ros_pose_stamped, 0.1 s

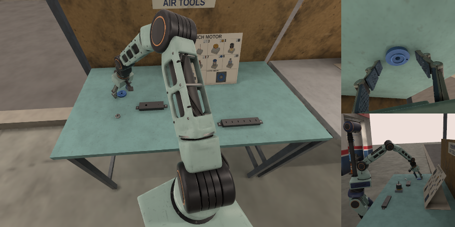R 711 94 26, 40 20 -89, -44 90 0, 85. Camera -11 102 624, 57 -27 -78, -43 -90 0
pose: {position: {x: 0.7111, y: 0.0943, z: 0.0260}, orientation: {x: -0.219, y: 0.948, z: 0.054, w: 0.225}}
gripper: {position: 0.0852}

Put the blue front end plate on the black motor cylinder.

pose: {position: {x: 0.7102, y: 0.0947, z: 0.0260}, orientation: {x: -0.219, y: 0.948, z: 0.054, w: 0.224}}
gripper: {position: 0.0452}
